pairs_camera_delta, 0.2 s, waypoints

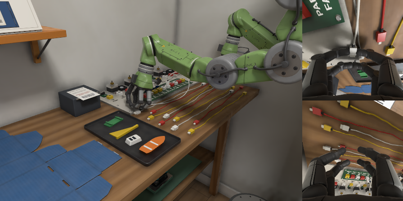R 339 -125 1093, -18 90 39, -36 31 -88, 27, tips 18 -23 142, 18 20 145, -18 19 145, -18 -14 144. L -64 30 916, -27 93 24, 56 35 -75, 11, tips 18 14 131, 18 -13 130, -18 -6 130, -18 6 130. Base. Camera 416, 1 -91 -41

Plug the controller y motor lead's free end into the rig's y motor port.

R: position x=+0 y=+0 z=+0 grip=+11 thumb thumb_x=+0 thumb_y=-8 thumb_z=+5 index index_x=+0 index_y=+3 index_z=+1 middle middle_x=+0 middle_y=+2 middle_z=+1 ring ring_x=+0 ring_y=-3 ring_z=+3 | L: position x=+0 y=-1 z=+1 grip=-11 thumb thumb_x=+0 thumb_y=-4 thumb_z=-2 index index_x=+0 index_y=+6 index_z=-2 middle middle_x=+0 middle_y=+4 middle_z=-2 ring ring_x=+0 ring_y=-4 ring_z=-3
